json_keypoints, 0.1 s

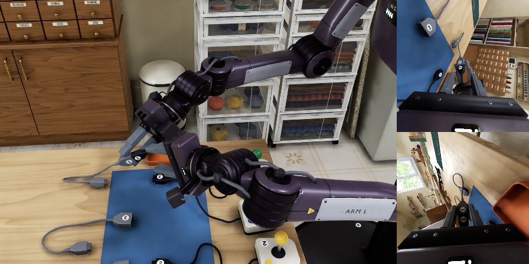R 681 31 60, 70 54 -46, -44 -17 -88, 29. L 619 93 103, 65 -65 -41, 28 -29 91, 38. Camera 582 693 648, -6 -78 -62, -100 8 0
{"right": {"points": [596.2, -34.2, 115.6, 691.7, 34.8, 82.0, 669.8, 26.4, 38.6]}, "left": {"points": [541.9, 170.7, 151.9, 627.5, 84.6, 129.6, 611.1, 101.4, 76.7]}}

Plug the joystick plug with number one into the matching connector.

{"right": {"points": [597.8, -30.7, 123.1, 685.4, 33.5, 71.1, 677.5, 27.2, 53.9]}, "left": {"points": [533.6, 180.1, 165.0, 614.9, 90.7, 139.8, 604.0, 114.1, 88.0]}}
